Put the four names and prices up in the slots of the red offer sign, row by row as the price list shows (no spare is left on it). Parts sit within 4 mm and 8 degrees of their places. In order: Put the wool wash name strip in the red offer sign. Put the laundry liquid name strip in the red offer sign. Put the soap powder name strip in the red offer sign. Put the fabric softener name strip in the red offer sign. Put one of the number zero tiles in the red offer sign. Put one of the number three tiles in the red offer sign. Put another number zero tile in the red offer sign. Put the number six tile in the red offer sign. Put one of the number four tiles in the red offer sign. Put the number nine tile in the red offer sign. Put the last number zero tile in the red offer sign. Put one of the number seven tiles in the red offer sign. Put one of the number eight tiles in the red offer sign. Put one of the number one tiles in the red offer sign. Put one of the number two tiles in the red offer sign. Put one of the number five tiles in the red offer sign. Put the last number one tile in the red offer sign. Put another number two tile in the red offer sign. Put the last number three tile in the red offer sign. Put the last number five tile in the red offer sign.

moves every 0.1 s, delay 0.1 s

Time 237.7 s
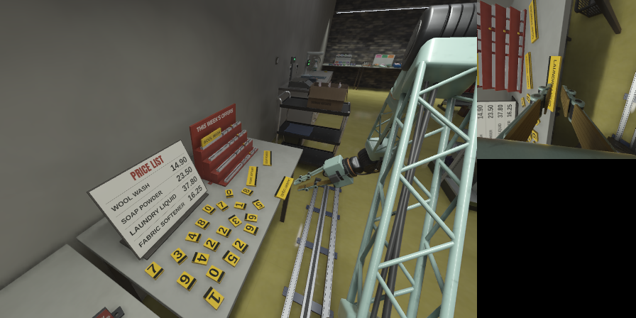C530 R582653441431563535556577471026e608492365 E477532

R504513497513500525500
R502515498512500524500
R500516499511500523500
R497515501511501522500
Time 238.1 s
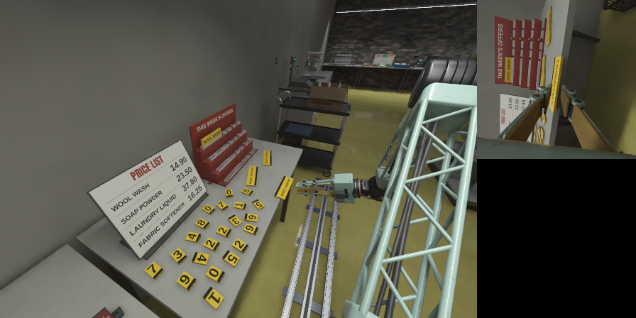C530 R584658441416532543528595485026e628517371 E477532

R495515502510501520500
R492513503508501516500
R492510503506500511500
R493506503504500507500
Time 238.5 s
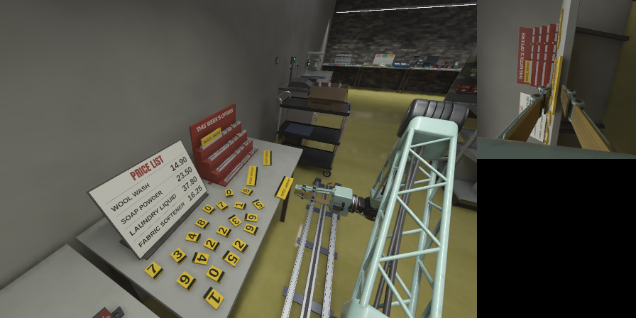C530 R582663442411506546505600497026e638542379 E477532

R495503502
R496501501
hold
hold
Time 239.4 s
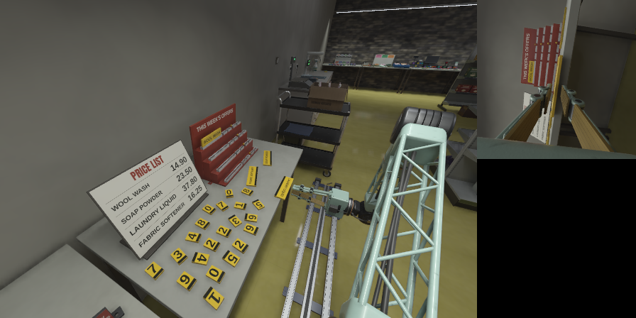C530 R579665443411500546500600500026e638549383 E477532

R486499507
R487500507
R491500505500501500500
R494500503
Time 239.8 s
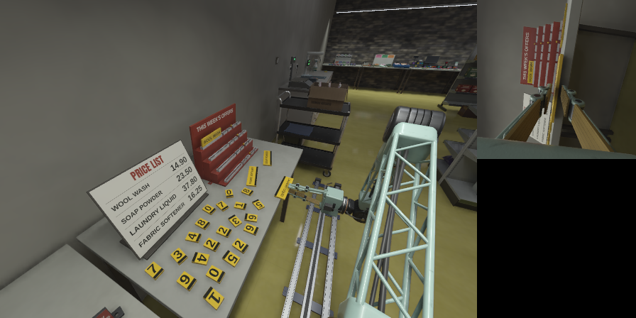C530 R574665446411500546500600500027e633549386 E477532

hold
hold
hold
R500500500500500500482
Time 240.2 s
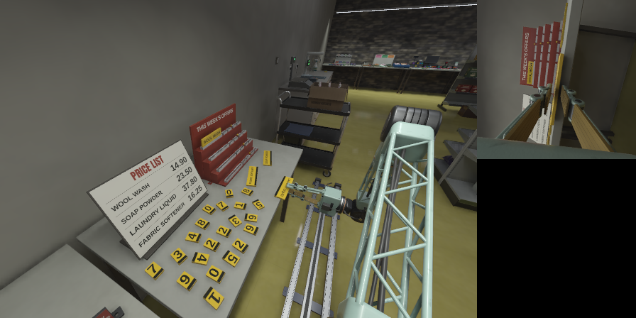C530 R572665447412500547500600500026e632549387 E477532

hold
hold
hold
hold
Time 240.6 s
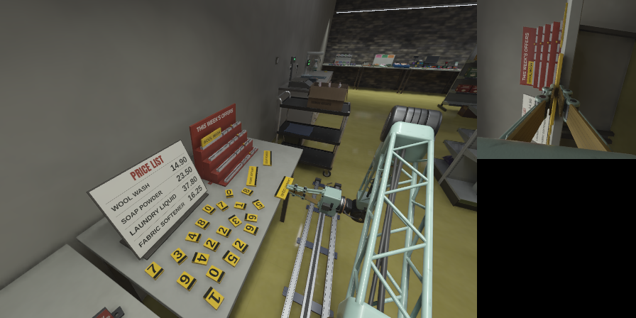C530 R572665447412500547500600500009e632549387 E477532

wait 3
R501498500
R502495499
R501489499500498499500
R499485501501496498500
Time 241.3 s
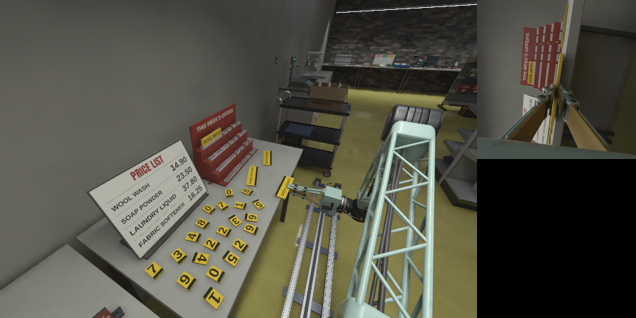C530 R573663446412500547500600500009e632548386 E477532

R494481504503492496500
R489479508504487495500
R482479512506482492500
R476481516508479491500
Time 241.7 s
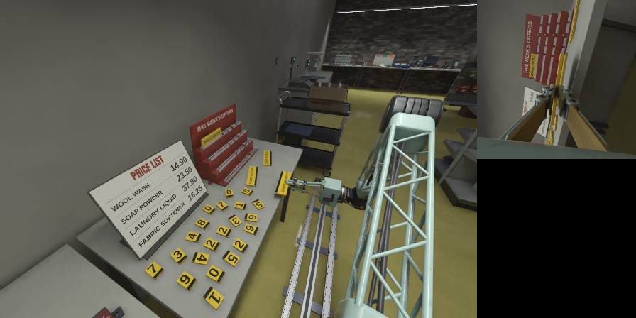C530 R570655449406504534506600504009e628541386 E477532

R472481517510477491500
R471483518511477491500
R472484518513478491500
R471485517514478492500
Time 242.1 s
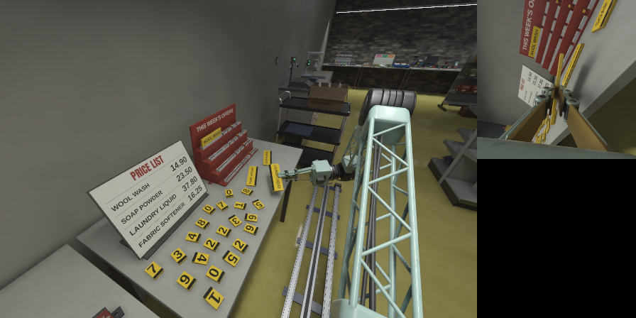C530 R559648456401516502516596522009e613537393 E477532

R470485516514478493500
R470486516514478493500
R470486516515479494500
R470487516516479495500
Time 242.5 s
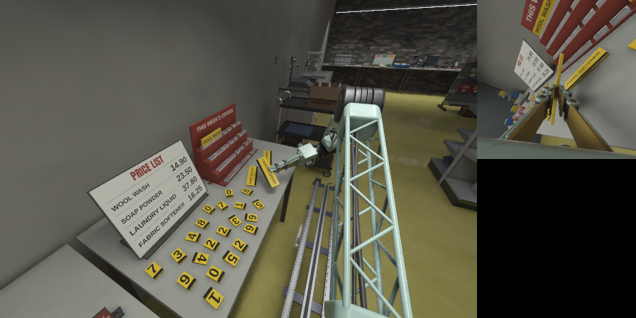C530 R547641463408530474515587547009e596537401 E477532

R470487515517478495500
R470487515517478495500
R469487514518478495500
R469488514518478495500
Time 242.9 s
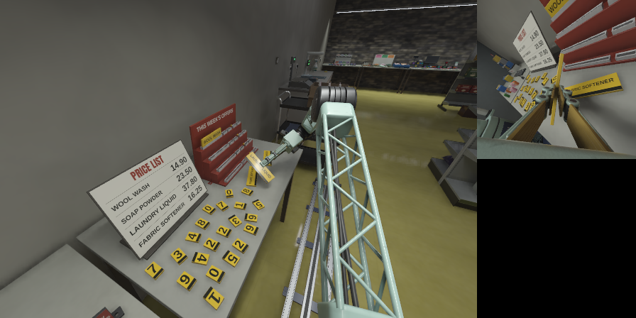C530 R535636469424546455503572569009e578538407 E477532

R468488513518477496500
R467489513519476496500
R467489512519476496500
R467488512520476495500
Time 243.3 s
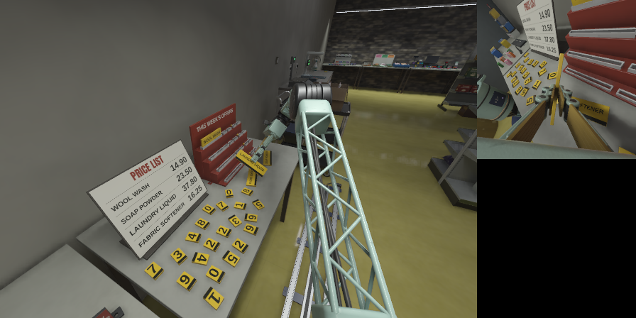C530 R521631475445564447480552583009e560536410 E477532

R467489512521476495500
R465489512522475495500
R465490512522474495500
R465490511523474495500
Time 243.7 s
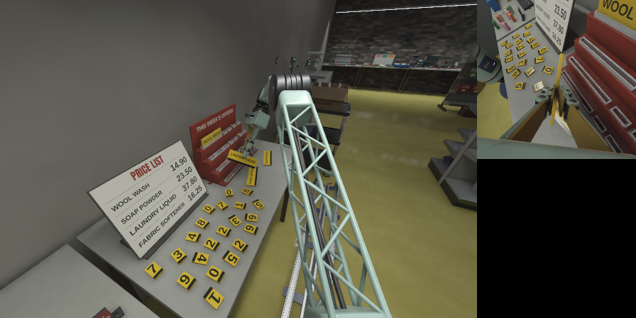C530 R508626480469582453452529583009e540528407 E477532

R465491511525474494500
R464491510526474494500
R465494510525476494500
R469496508523478494500
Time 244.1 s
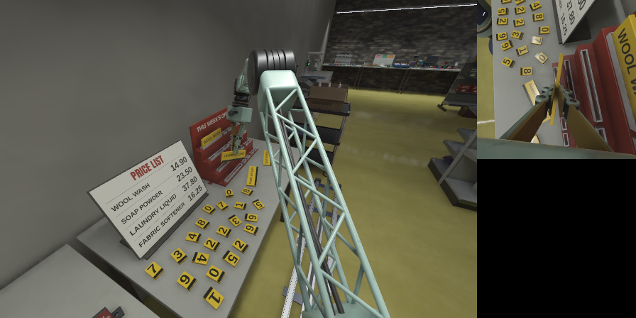C530 R493623485489596474425509565009e522512396 E477532

R476500506519483495500
R482504504515488496500
R491508503509493498500
R495508500505497500500
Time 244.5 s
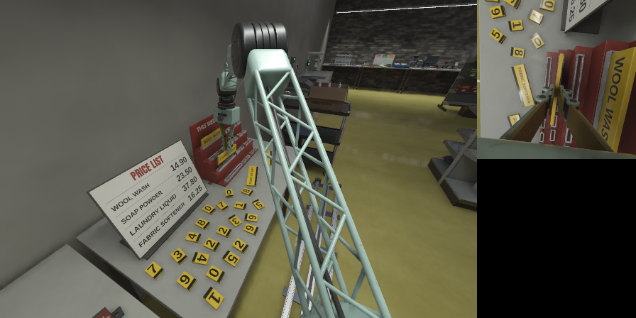C530 R483623487500600496412502547009e511498384 E477532

R500507500
R500504499
R500502500500500500500
hold
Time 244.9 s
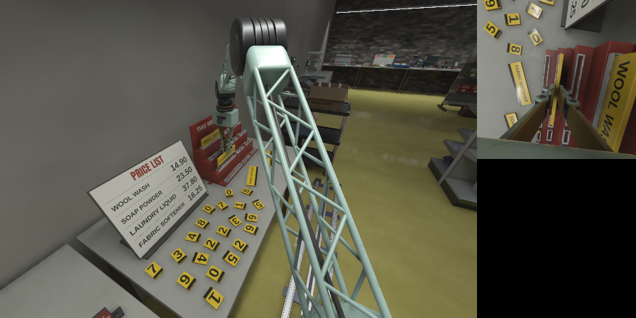C530 R483626487500600499411500546009e511496382 E477532

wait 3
R500501500
R500502500
R499505499
R499506499
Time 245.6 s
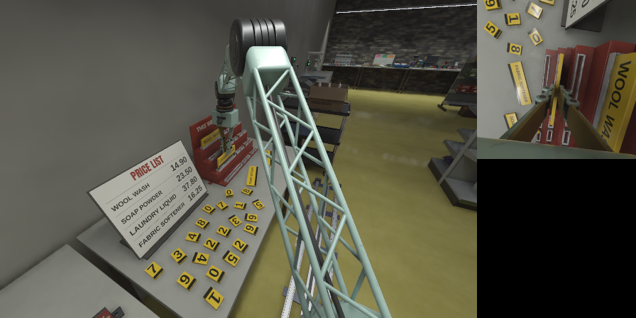C530 R483626487500600499411500546009e510497383 E477532

R499508500501500500500
R500508500
R500509500
R500510500
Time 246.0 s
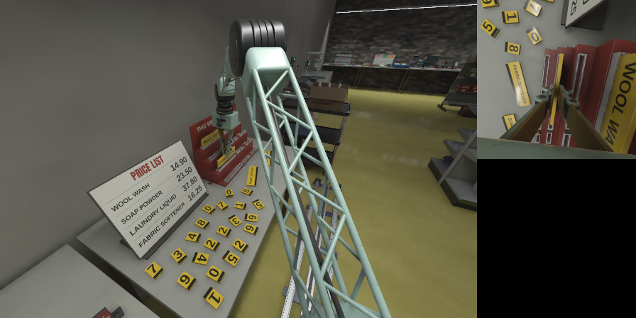C530 R482629487500600500411500546009e510497383 E477532

R500508500
R500504500
R500502500
hold
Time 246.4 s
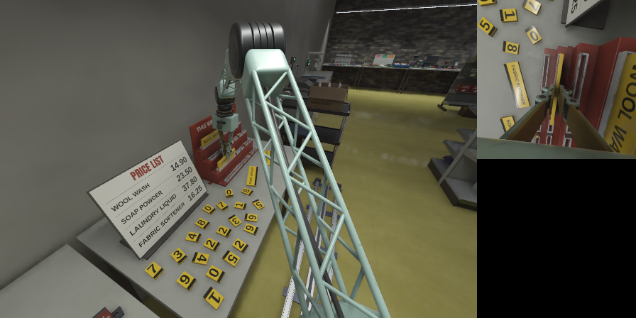C530 R482632487500600500411500546009e510498384 E477532

hold
R500502500500500500506
hold
hold
hold
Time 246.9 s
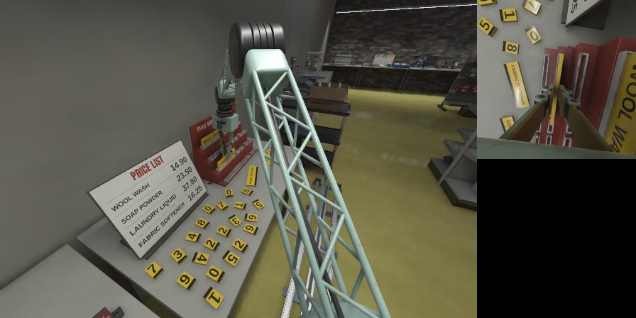C530 R482632487500600500411500546015e510498384 E477532

R500498500
R500496500
R500491500
R501486501500501500500
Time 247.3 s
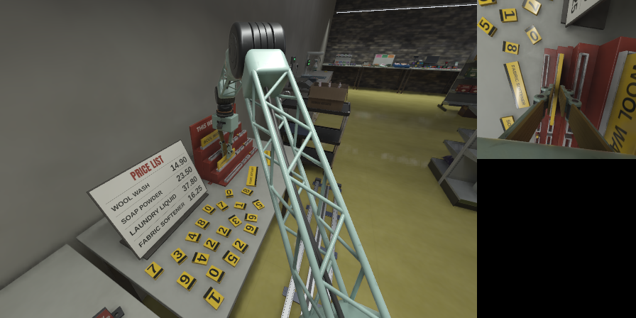C530 R482632487500600500411500546015e510498384 E477532

R504481502500505500500
R509479505500510500500
R515479509500517500500
R522483514500525500500
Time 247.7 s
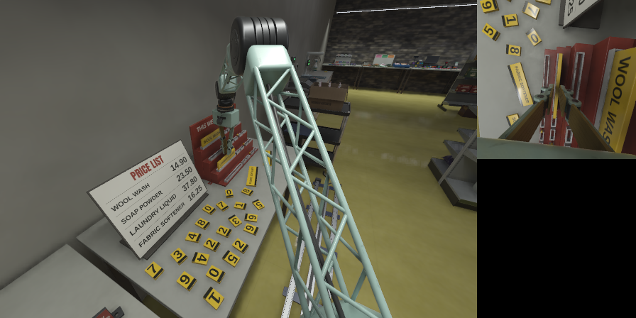C530 R484625488500600500415500552015e511496382 E477532

R528488517499532500500
R532493520499537500500
R534498521500539500540
R534501521500540500540
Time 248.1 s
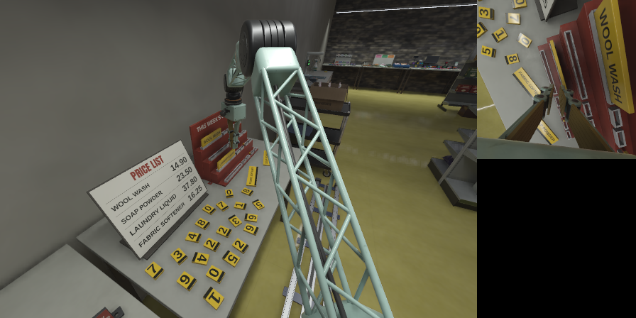C530 R495619495500600499445500583015e517498385 E477532

R534503521500540499540
R535505522500540499540
R535507522501540499537
R535511522501540499500
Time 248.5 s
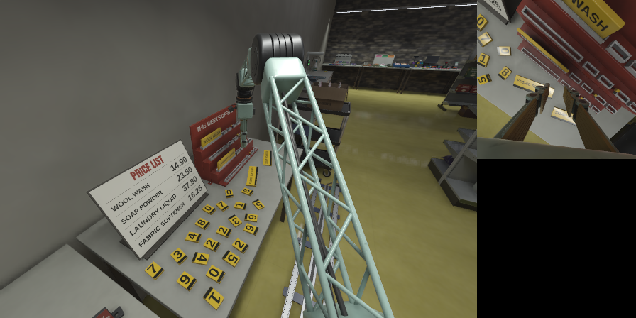C530 R509619504499600499500501600047e525504392 E477532

R534513521501540499500
R534516521501540499500
R535518521501540499500
R534520522501540500500
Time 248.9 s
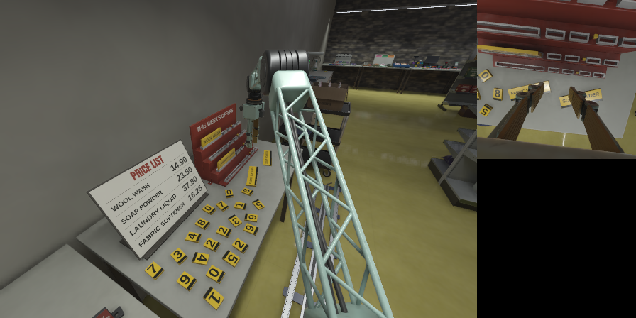C530 R524625512500600499555501583069e532513398 E477532

R535523522501540500500
R534526521501540499500
R533529520501538499500
R531530520501536499500
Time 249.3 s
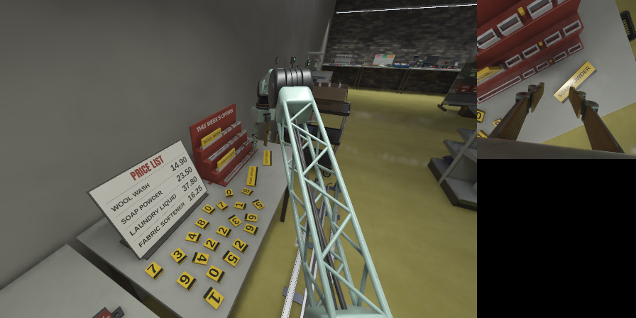C530 R538634521499600499592501539070e540526406 E477532

R528528517501532499500
R521527514501525499500
R514522509501517499500
R508517506501509499500
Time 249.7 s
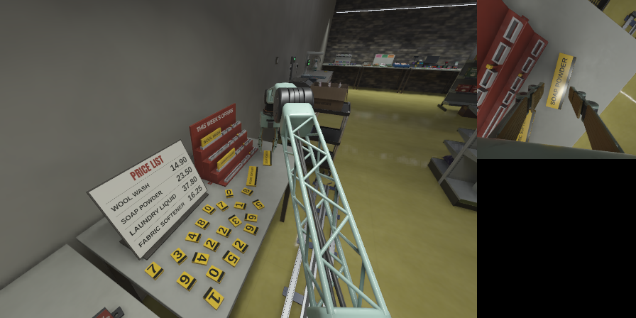C530 R549646528499600499600501494070e547541413 E477532

R504511502501504500500
R501506501
R500502500
hold
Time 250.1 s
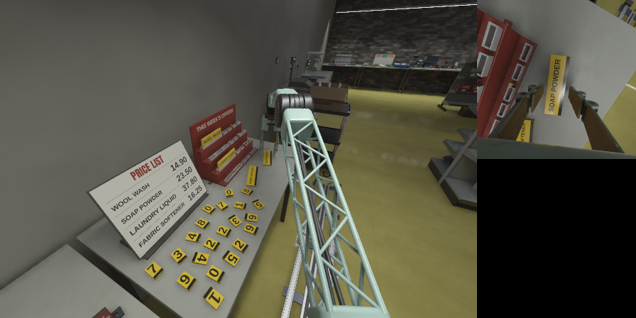C530 R552651529499600499599501484069e548545414 E477532

hold
hold
R500503500
R500506500
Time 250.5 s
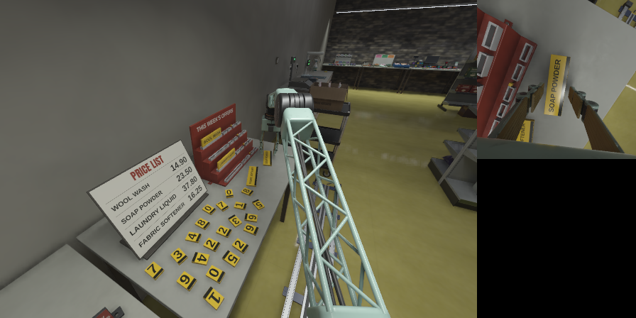C530 R552651530500600500599500485069e548544414 E477532

R500512500501500499500
R499515500
R499515501
R500513500500499500500
